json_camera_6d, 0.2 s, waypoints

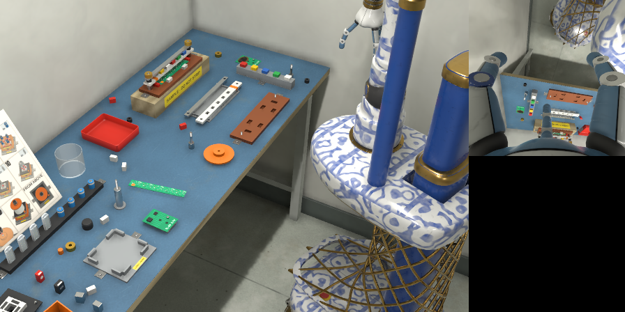R 419 -344 2013, 0 77 64, -73 44 -52, 136, tips 0 -76 147, 66 38 147, -66 38 147. Base. Camera 1275, 0 -77 -64
{"arm": {"position": [0.419, -0.344, 2.013], "rotation": [0.683, 0.470, -0.558, -0.730, 0.439, -0.524], "gripper": 0.136, "thumb": [0.000, -0.076, 0.147], "index": [0.066, 0.038, 0.147], "middle": [-0.066, 0.038, 0.147]}, "base": [0.000, 0.000, 0.000]}

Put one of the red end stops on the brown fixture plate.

{"arm": {"position": [0.341, -0.336, 2.003], "rotation": [0.762, 0.416, -0.497, -0.648, 0.492, -0.581], "gripper": 0.106, "thumb": [0.000, -0.064, 0.147], "index": [0.049, 0.029, 0.147], "middle": [-0.049, 0.029, 0.147]}, "base": [0.000, 0.000, 0.000]}
